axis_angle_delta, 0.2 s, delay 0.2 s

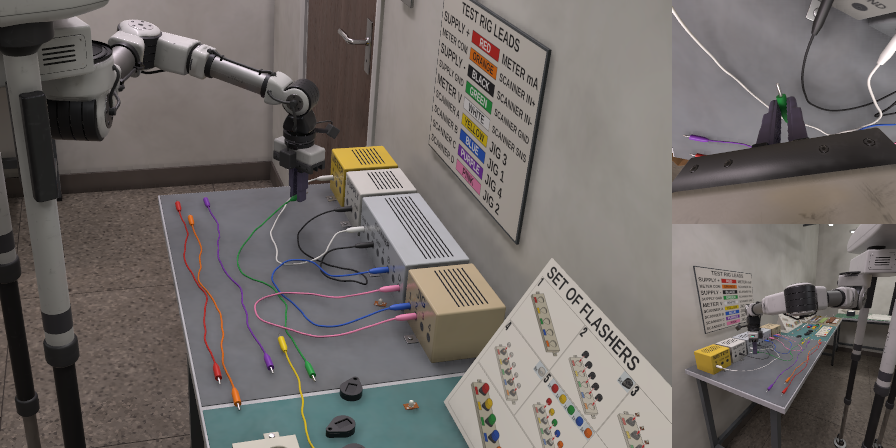R 714 10 83, 1 0 -100, 22 -98 0, 10. Base. Camera -253 -1430 946, 53 71 -47, 82 -58 5

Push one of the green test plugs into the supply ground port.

position: 2.3 -4.0 0.0; rotation: 0.02 -0.02 -1.00 16.7; gripper: 0.0
base: 0.0 0.0 0.0
